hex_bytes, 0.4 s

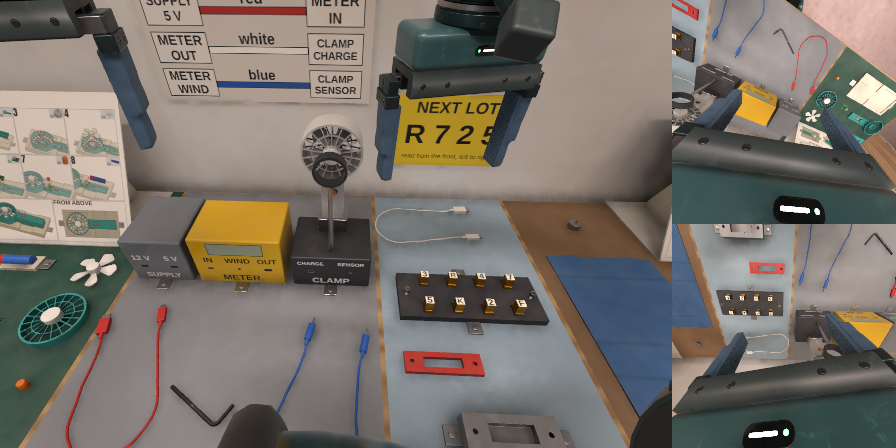R 107 175 292, 0 100 0, -98 0 -21, 110. L -218 124 239, 0 100 0, -98 0 -21, 110. Base. Camera 495, 0 67 74, 100 0 0

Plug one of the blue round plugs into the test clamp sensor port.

80B82B8B28137AD8555D1800800800800800800000800800800
